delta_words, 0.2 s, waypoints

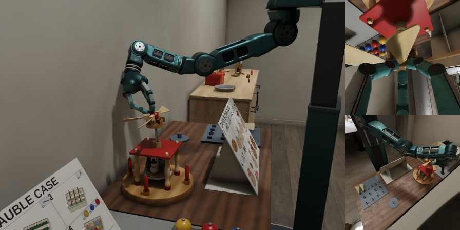R -87 312 1082, 47 74 -47, 88 -38 28, 13, tips 0 -14 152, 13 7 153, -14 8 153. Base. Camera 612, 0 29 96, 100 1 0

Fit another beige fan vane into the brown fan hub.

R down 7 away 1 close 13t500504498i495497498m500499500 B500500500
